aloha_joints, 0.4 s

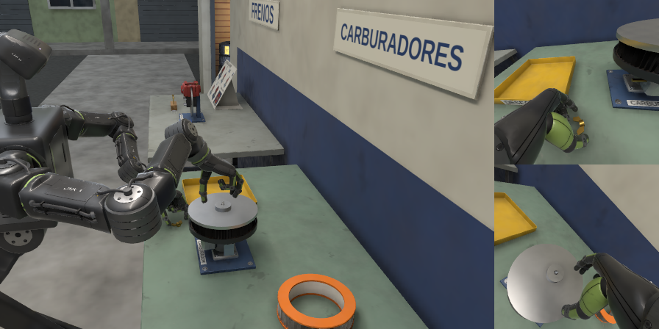R joints 90 38 -79 109 -117 80 -123, 512 -91 221, 0 0 -100, 97 25 0, 72, tips 15 3 124, 24 90 125, 6 90 125, -10 40 66, -21 39 60. L joints 63 55 -100 134 10 -73 131, 402 137 25, 19 -43 -88, -90 -43 1, 32, tips 15 -14 125, 15 -79 125, 6 -43 74, -10 -40 66, -22 -39 59. Torso joints 378. Base. Camera 357 -1095 747, 21 90 -39, 98 -22 1
[1.098, 0.958, -1.751, 2.331, 0.171, -1.269, 2.280, 0.33, 0.015, -0.014, 0.125, 0.015, -0.079, 0.125, 0.006, -0.043, 0.074, -0.010, -0.040, 0.066, -0.022, -0.039, 0.059, 1.579, 0.662, -1.377, 1.903, -2.041, 1.393, -2.151, 0.75, 0.015, 0.003, 0.124, 0.024, 0.090, 0.125, 0.006, 0.090, 0.125, -0.010, 0.040, 0.066, -0.021, 0.039, 0.060, 0.378, 0.000, 0.000, 0.000]

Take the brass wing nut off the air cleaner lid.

[1.089, 0.958, -1.753, 2.325, 0.160, -1.264, 2.283, 0.33, 0.015, -0.015, 0.125, 0.015, -0.079, 0.125, 0.006, -0.044, 0.074, -0.010, -0.040, 0.067, -0.021, -0.039, 0.060, 1.579, 0.662, -1.377, 1.903, -2.041, 1.393, -2.151, 0.75, 0.015, 0.003, 0.124, 0.024, 0.090, 0.125, 0.006, 0.090, 0.125, -0.010, 0.041, 0.066, -0.021, 0.039, 0.060, 0.378, 0.000, 0.000, 0.000]
